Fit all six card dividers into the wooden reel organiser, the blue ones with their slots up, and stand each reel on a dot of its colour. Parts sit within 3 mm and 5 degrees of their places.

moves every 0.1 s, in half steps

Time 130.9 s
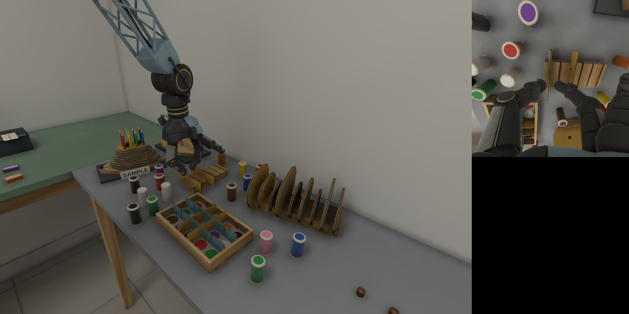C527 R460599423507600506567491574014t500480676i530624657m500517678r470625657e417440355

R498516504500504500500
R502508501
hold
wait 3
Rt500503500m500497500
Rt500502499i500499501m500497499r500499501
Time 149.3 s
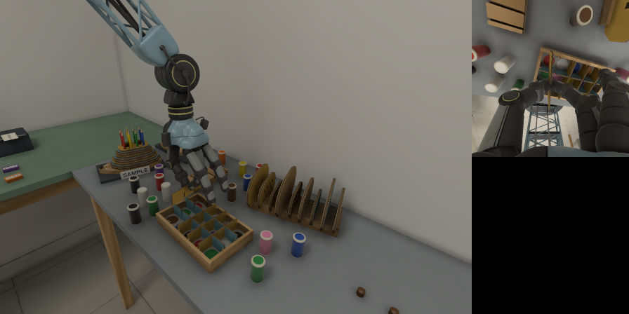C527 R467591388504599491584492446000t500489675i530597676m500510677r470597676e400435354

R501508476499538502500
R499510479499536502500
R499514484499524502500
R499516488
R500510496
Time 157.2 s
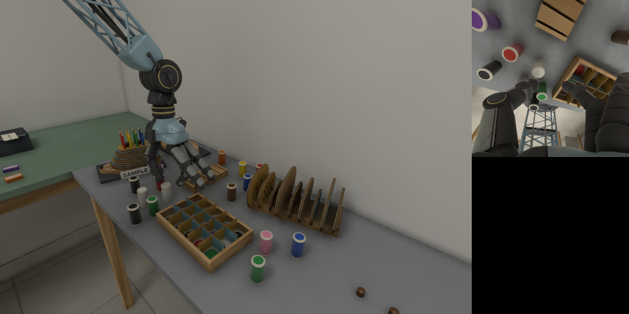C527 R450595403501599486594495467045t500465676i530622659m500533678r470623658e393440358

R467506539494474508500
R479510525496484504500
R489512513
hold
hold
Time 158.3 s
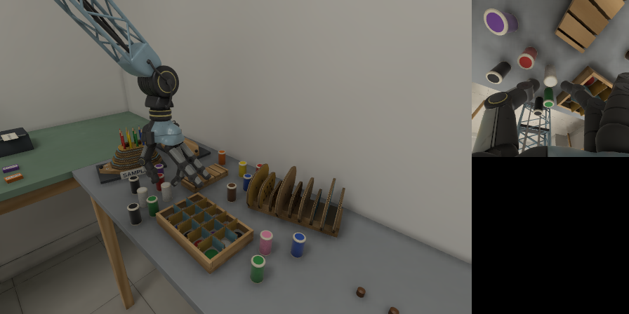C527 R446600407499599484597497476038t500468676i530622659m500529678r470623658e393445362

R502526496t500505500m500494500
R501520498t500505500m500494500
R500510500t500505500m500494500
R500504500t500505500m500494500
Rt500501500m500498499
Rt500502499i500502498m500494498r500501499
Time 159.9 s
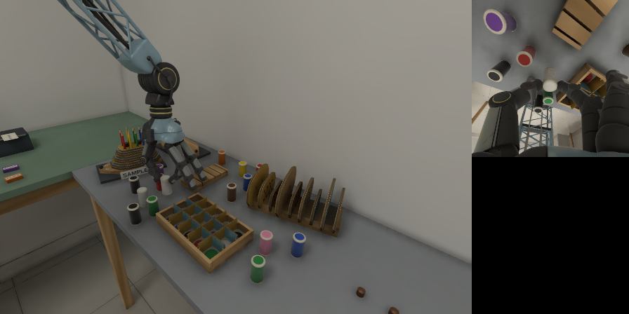C527 R447597407499599484596497473025t500474676i530608670m500522678r470604673e393443360

R533422465500518500500t500507498i500495503r500497501
R552430445500520500500i500495503r500496502e513452464
R565446432499520502500
R576466424499520502500r500495502
R581480420498518499500
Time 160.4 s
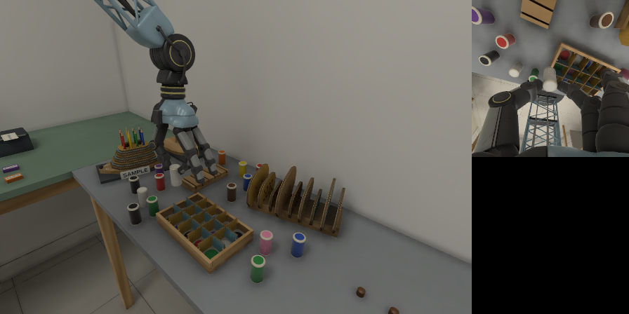C527 R460580393496599485590497456025t500474676i530601674m500522678r470598675e398431351

R581492415498518499500
R579496419500518500500
R581502418500520500500
R581504418498520499500
R574506423498520499500e547506495
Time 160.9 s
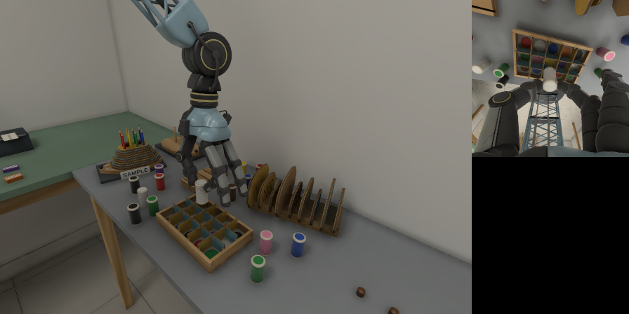C527 R480580372494599486581497442025t500474676i530601674m500522678r470595676e412428347

R565508432498520499500e545510496
R553512444500518500500e541512498
R542516456500516500500
R527516473498510499500
R513516488
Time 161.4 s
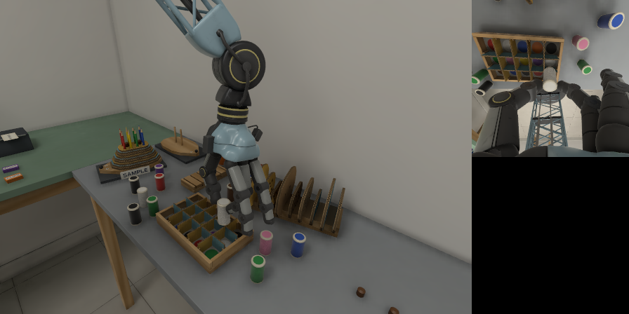C527 R493582359491599486572497431025t500474676i530601674m500522678r470596676e422431346

R504510497
hold
hold
R498500499
hold
hold
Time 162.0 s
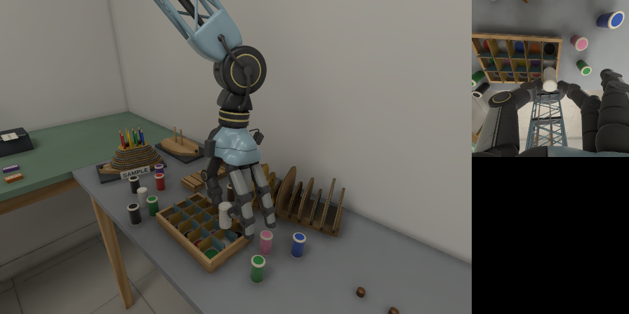C527 R493584358492599486572496431025t500474676i530601674m500522678r470596676e422432347

hold
R498510499502502501500
R496522498
R497536496502500501500
R498542499
R500546500502500501500
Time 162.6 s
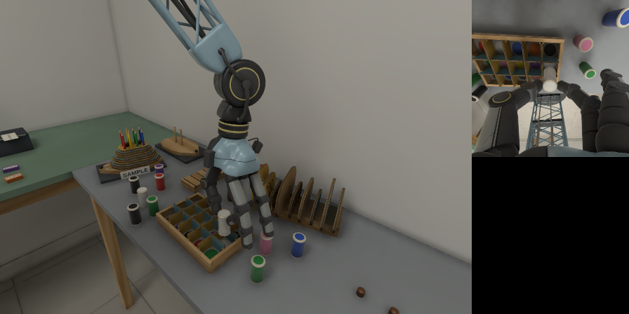C527 R493591358491599487572497430025t500474676i530601674m500522678r470596676e425435349

R500544500
R501538498
R498530499
R500522500
R502514501
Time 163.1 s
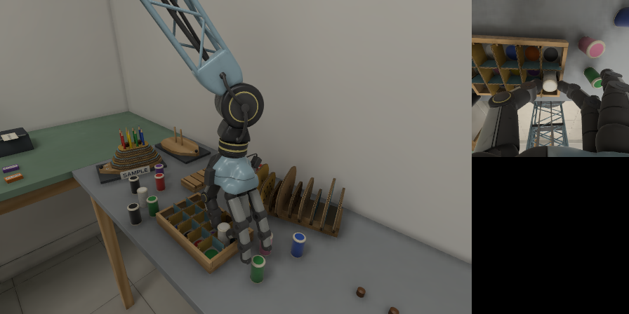C527 R493600358491599487572498430025t500474676i530601674m500522678r470596676e429440351

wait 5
Rt500504499m500494499r500499500
Rt500500499m500499500r500499500
Rt500499500m500501500r500501500
Rt500499500r500501500
Rt500499500m500501500
Rm500501500
Rt500495500i500502499m500505500r500502499
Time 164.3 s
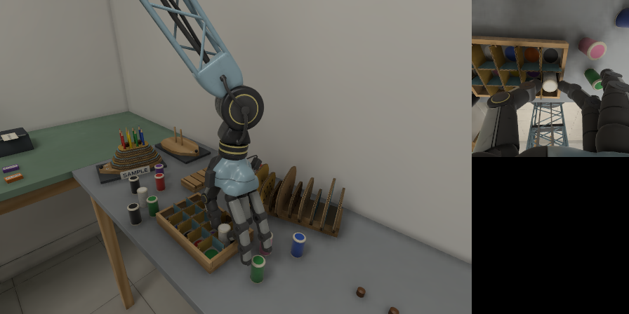C527 R493600358491599487571498430029t500472676i530601674m500524678r470596676e430441351

Rt500491500i500512492m500510500r500515492
Rt500492500i500518488r500517490
Rt500496500i500517487m500505500r500516490
Ri500512490m500502500r500516489
Ri500507494r500512491
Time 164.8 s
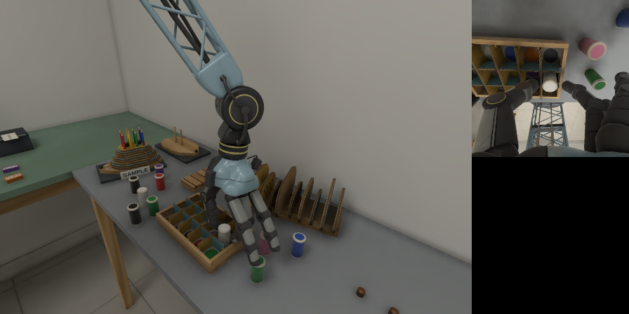C527 R493600358491599487571498430045t500464676i530619661m500533678r470616664e430441351

R500490500i500505496r500508493
R500474500i500503498r500504497
R506456492501504498500
R516444481504510496500
R535450462506516492500
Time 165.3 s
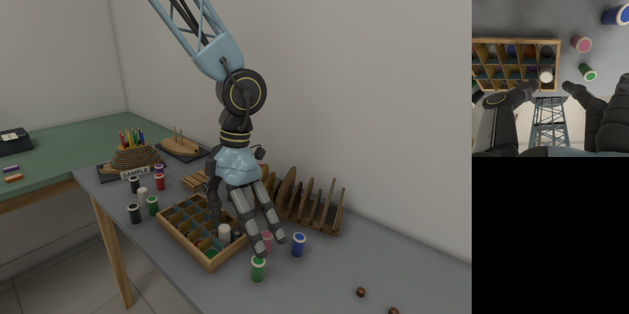C527 R495591356492599490568498427046t500464676i530625657m500533678r470625657e428435348

R555466443506518492500
R565488432506518492500
R567508433507518490500e547498479
R552524445505518489500e542508487
R534536463504518491500e536514496
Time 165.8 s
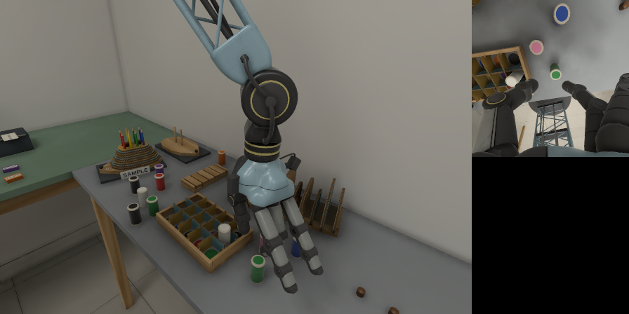C527 R509591342498600495557497418046t500464676i530624657m500534678r470624657e437432341

R519538480504514493500e528516498
R507530490e517514502
R501518498e510508503
hold
hold
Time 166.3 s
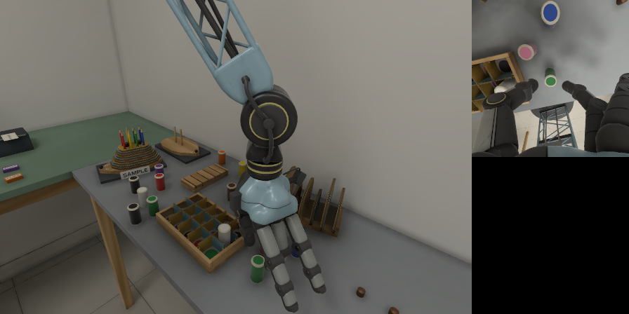C527 R511597339501600497551497414046t500464676i530624657m500534678r470624657e442435341

hold
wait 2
R499512497t500503500m500496500
R497524496t500505500m500494500
R497530496
R499526497t500505500m500494500
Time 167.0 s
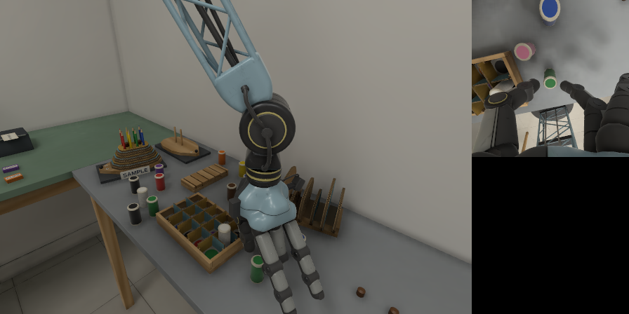C527 R511601339501600497552497414037t500468676i530624657m500529678r470624657e444437341

R500518500t500504500m500494500
R500512500t500504500m500494500
Rt500504500m500494500
Rt500504500m500494500
Rt500501500m500498499
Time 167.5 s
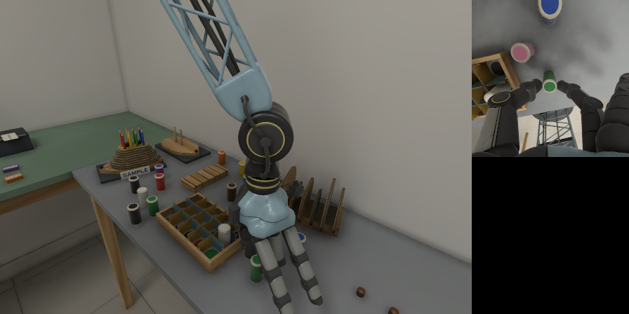C527 R511604338501600497552497414026t500473676i530624657m500522679r470624657e445438342

Rt500503499i500499501m500494497r500499501
Rt500506498i500495505m500489496r500495505
Rt500507498i500491507m500488496r500492507
Rt500508497i500492507m500488496r500492507
R500498500i500492506r500492506
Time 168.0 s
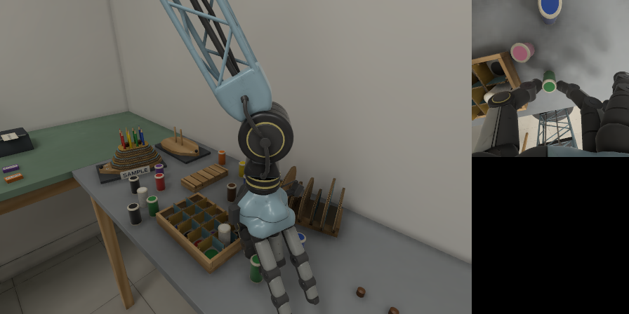C527 R511604338501600497552497414024t500473676i530617663m500521678r470618663e445438342

R500488500t500508498i500492506r500492506
R500476500i500492505r500493505
R497458501i500492505r500493505
R494446504i500493504r500496503
R485432508i500493504r500498501
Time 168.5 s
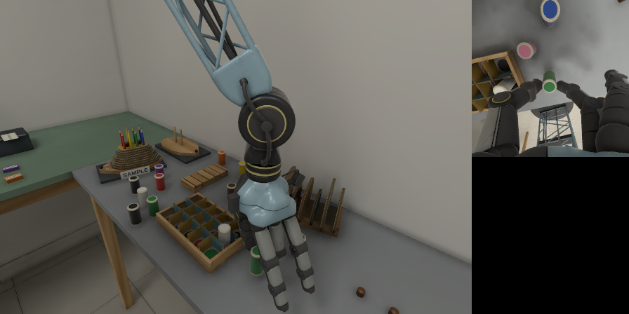C527 R510596339501600497552497414024t500473676i530606671m500521678r470608671e441433340

R471426513
R447434525i500495503r500501499
R427452535
R420476538
R426494537
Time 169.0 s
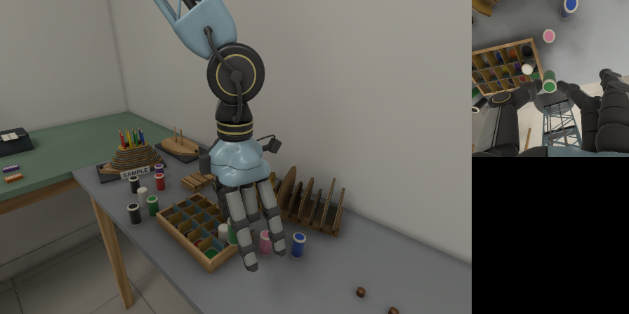C527 R497582345502600497552497414024t500473676i530599675m500521678r470603674e424423337

R438504529
R450506524
R469508518
R482510509
R494508504
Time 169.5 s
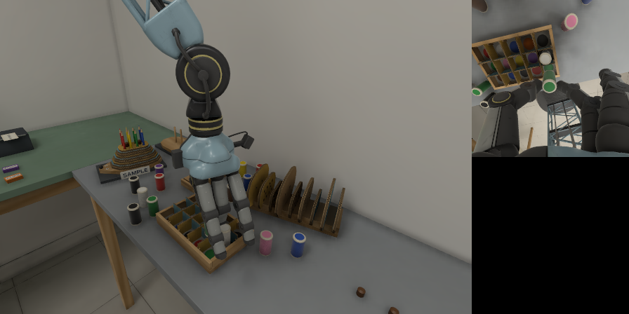C527 R486584351502600497551496414024t500473676i530599675m500521678r470603674e417422339

hold
hold
hold
hold
R502514496502500501500
R503530495e523518512
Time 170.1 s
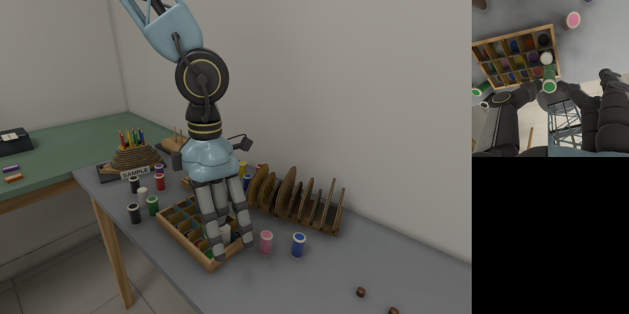C527 R485586351501600497552497414024t500473676i530599675m500521678r470603674e418422339

R503548495503502504500e534528517
R501556498503500504500e540532518
R501554498501500503500e540530513
R501544498e532524512
R500530500e521518508
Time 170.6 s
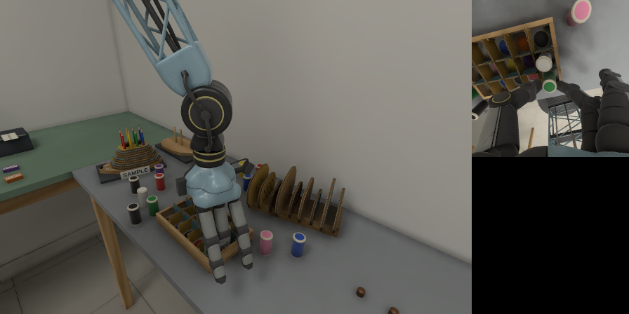C527 R486599350499600498551499414024t500473676i530599675m500521678r470603674e426430343

R500520500
hold
R500502500
hold
hold
R500500500
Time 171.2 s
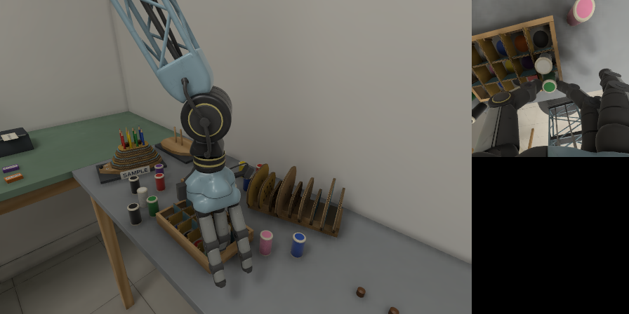C527 R486600350499600498551499414024t500473676i530599675m500521678r470603674e428431344

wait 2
Rt500504499m500495499r500503498
Rt500499500m500499500r500501500
Rm500501500
Rt500499500
Rt500499500m500501500r500501500
Rt500499500i500502499m500501500
